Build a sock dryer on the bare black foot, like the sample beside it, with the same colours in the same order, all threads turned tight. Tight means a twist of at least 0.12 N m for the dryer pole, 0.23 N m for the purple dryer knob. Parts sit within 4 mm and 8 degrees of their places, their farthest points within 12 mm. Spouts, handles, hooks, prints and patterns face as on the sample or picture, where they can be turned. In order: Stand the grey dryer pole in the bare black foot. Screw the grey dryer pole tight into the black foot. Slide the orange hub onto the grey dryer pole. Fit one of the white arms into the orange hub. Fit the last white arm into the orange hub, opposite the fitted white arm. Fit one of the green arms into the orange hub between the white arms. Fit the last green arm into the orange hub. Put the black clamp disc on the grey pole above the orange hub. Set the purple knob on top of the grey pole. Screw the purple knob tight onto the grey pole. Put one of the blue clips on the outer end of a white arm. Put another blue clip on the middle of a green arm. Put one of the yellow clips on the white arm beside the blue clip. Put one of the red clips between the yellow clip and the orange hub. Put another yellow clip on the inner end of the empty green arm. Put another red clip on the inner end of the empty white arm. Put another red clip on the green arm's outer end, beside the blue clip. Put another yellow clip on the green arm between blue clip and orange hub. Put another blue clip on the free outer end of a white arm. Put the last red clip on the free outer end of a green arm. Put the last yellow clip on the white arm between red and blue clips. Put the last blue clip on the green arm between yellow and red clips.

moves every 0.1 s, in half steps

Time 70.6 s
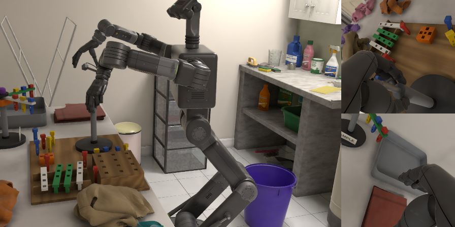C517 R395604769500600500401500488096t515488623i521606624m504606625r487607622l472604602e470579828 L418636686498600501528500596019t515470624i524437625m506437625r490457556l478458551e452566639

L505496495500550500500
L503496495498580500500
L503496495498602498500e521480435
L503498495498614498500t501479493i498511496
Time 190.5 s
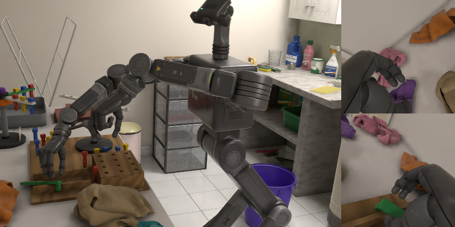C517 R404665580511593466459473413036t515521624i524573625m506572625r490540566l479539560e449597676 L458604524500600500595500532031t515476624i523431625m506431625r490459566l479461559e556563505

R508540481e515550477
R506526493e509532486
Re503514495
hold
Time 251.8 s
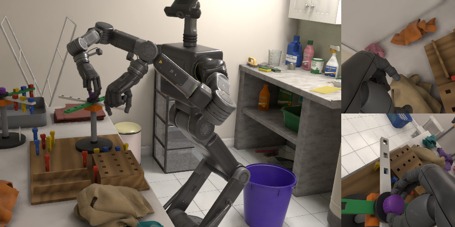C517 R418619686501600501563500423026t514526624i524567625m506568625r490540558l479540553e417560779 L460604582501600500585499552030t515484624i516423626m507456574r490460566l479461560e545598583

R504498503498598502500t505519495i498491498r500501499l500501499e540432543
R504496503500586502500
R504498501500572502500
R504498501500562502500m499490496r499501499l500501499
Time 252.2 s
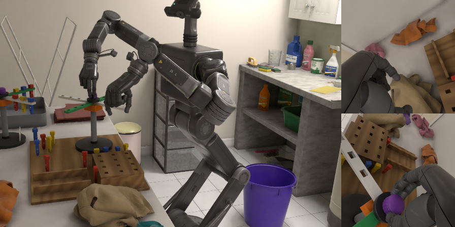C517 R418618686500600500504500400026t515527624i524568625m506568625r490541557l478541552e425546784 L460604582501600500585499552030t515484624i516423626m507456574r490460566l479461560e545598583

R504498501500560502500
R504498503502558502500e550416453
R504498503502556502500e534448462
R504498501502556500500e509482475
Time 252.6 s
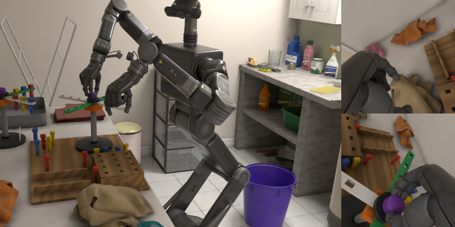C517 R419619686500600500462500407026t516526624i524568625m505567625r490542556l478542551e434531776 L460604582501600500585499552030t515484624i516423626m507456574r490460566l479461560e545598583

R504498501502556502500e493502482
R504498503502568502500e477518475
R502498500502590502500e464530454
R502498500502608502500e460536427
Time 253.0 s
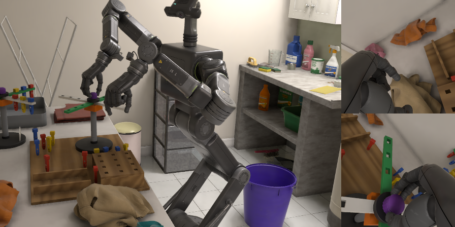C517 R419619686501600500420501440026t516526624i524568625m505567625r490542556l478542551e430534771 L459604582501600500585500552030t515484624i516423626m507456574r490460566l479461560e545598583

R502498500502614502500t502519494m501492497r500501500
R502498500502614502500
R502498500502614502500
R502498500502614500500
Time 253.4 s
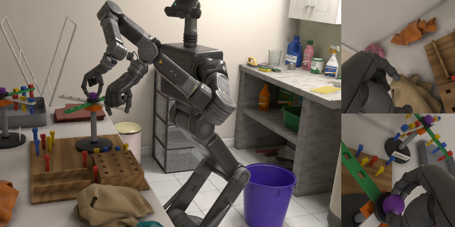C517 R419619685500600499401500516026t515526624i524568625m507567625r490543556l478542551e428535751 L460604582501600500585499552030t515484624i516423626m507456574r490460566l479461560e545598583

R500498502502614500500e517504406
R500498502502614500500
R500498502502612500500
R500498502502606500500
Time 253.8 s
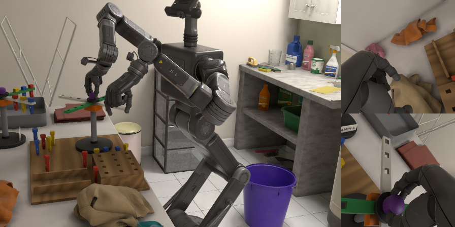C517 R419619685500600500435500576026t515526624i524568625m507567625r490543556l478542551e430538735 L460604582501600500585499552030t515484624i516423626m507456574r490460566l479461560e545598583

R502498502502598498500e505520456
R501498504502586498500e531488457
R502498502500554500500
R502496502e520486484
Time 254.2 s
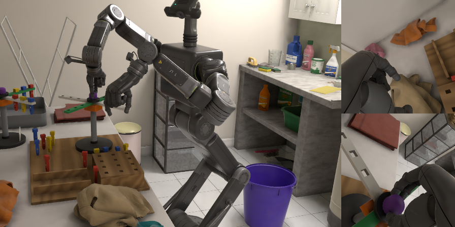C517 R419619685500600501497499600026t515526624i524568625m507568625r490543556l478542551e434538728 L459605582501600500585499552030t515484624i516423626m507456574r490460566l479461560e545598583

hold
hold
hold
hold
hold
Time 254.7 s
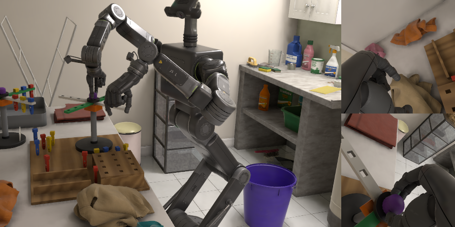C517 R419619685500600500498500600026t516526624i524568625m507567625r490543556l478542551e435537727 L460604582501600500585499552030t515484624i516423626m507456574r490460566l479461560e545598583

R501496504
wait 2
Rt501513497i499493498m500494498
Rt500504499i500498499m500498499
R502496502500498500500t500499500i500501500m500501500
R500496502500492500500t500499500i500502500m500501500
R500496502500474500500t500499500i500502500m500502500
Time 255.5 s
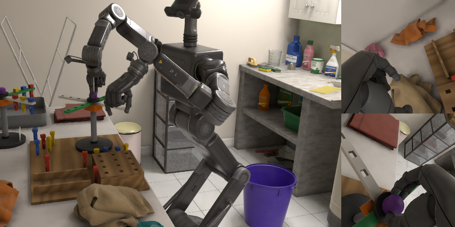C517 R419618685500600500495500600030t515524624i524570625m507569625r490543556l478542551e435537727 L460604582501600500585499552030t515484624i516423626m507456574r490460566l479461560e545598583

R500496502498452500500t500498500i500502500m500502500e494496517
R501498504498422500500t500494500i500506500m500506500r500499502l500499501e487496532
R501500504500400500500t500494500i499505500m500507500l501498503e474504550
R501498504500390502500m500504500r500498506l501498506
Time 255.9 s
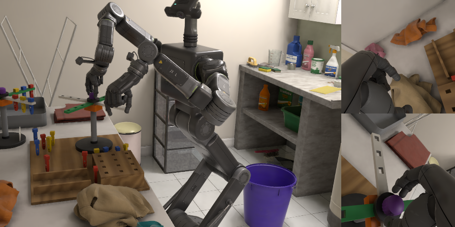C517 R419618685500600501440500580042t515519624i524575625m507576625r490542558l478540553e432536733 L460604582501600500585499552030t515484624i516423626m507456574r490460566l479461560e545598583

R502498502498388500500r500499504l500500504
R502496502498388500500l500500502
R502498502500386500500r500500502l500500502
R501498504500386502500e480508598
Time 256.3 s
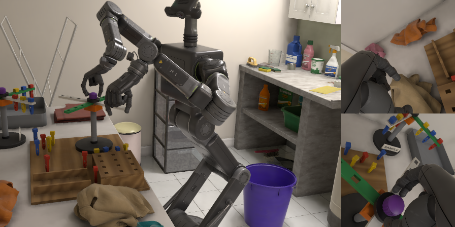C517 R419618685501600500401500514043t515518624i524576625m507576625r490541563l478540557e428536749 L460604582501600500585499552030t515484624i516423626m507456574r490460566l479461560e545598583

R501498504500388502500r500500502
R501498504498388500500r500500502l501500501e481532614
R499500504498388500500r500500502
R499498504498396500500
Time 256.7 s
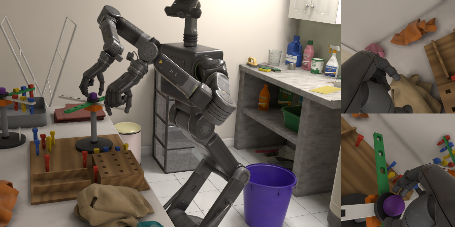C517 R419618685500600500420500440043t515518624i524576625m507576625r490541565l479540558e424542772 L460604582501600500585499552030t515484624i516423626m507456574r490460566l479461560e545598583

R499500506500406500500l500499501e494546580
R497498504500412500500
R498498502498418500500
R498498500498422500500e481564533
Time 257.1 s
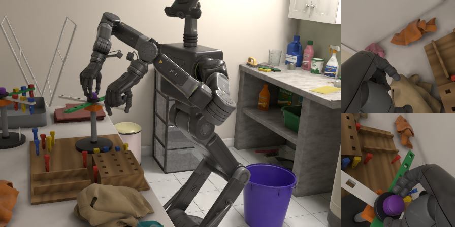C517 R419618686500600500469500405043t515518624i524576625m507576625r490541565l478539559e423551785 L460604582501600500585499552030t515484624i516423626m507456574r490460566l479461560e545598583

R500498502500420500500
R499500506500418500500
R499498504498418500500
R500500502500412500500
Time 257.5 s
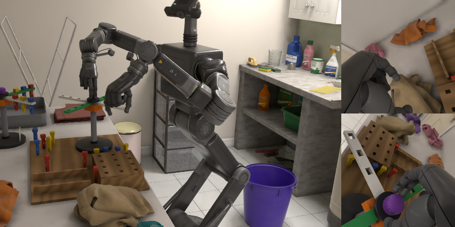C517 R418618686500600500517500401043t515518624i524576625m507576625r490541565l478539559e419563786 L459604582501600500585499552030t515484624i516423626m507456574r490460566l479461560e545598583

R500498500500402502500
R502498500500394500500
R502498500498390500500e477522414
R502498500498388500500
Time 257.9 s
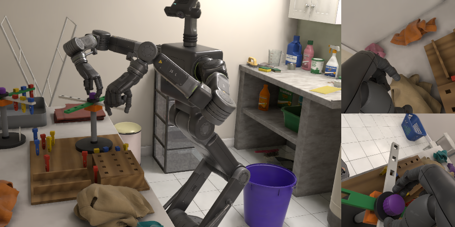C517 R418618686500600500583500444043t515518624i524576625m507576625r490541565l478539559e413571774 L459604582501600500585499552030t515484624i516423626m507456574r490460566l479461560e545598583

R500498500500386500500e489508394
R502500500500386502500
R502498500500386502500e503500394
R502498502502414500500
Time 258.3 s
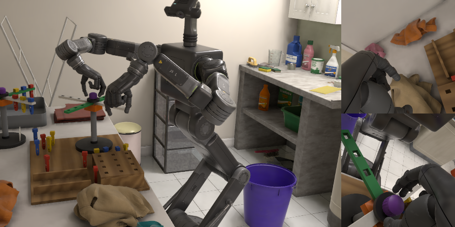C517 R419618685501600499598499519043t515518624i524576625m507576625r490541565l478539559e412572753 L460605582501600500585499552030t515484624i516423626m507456574r490460566l479461560e545598583

R500498502502456502500
hold
hold
hold
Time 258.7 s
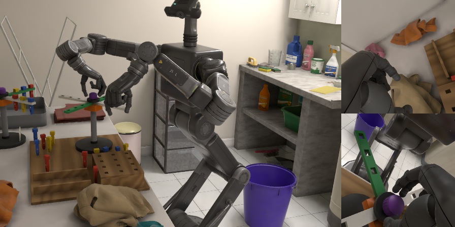C517 R418618685500600500595500530043t515518624i524576625m507576625r490541565l478539559e412572748 L460604582501600500585499552030t515484624i516423626m507456574r490460566l479461560e545598583

hold
R502498502500500500500
R502498502
R500500502
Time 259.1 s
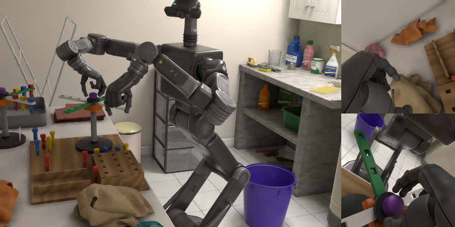C517 R418618685500600500595500530043t515518624i524576625m507576625r490541565l478539559e412572748 L460605582501600500585499552030t515484624i516423626m507456574r490460566l479461560e545598583

R500500502
hold
hold
L502498521501516504500t500497500i499504500
L501500543502536509500i500503499
